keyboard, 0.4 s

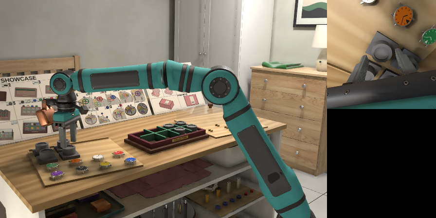R -353 417 1197, 0 100 0, -27 0 -96, 59. Base. Camera 485, 0 23 97, 100 -1 0

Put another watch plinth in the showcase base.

> f16
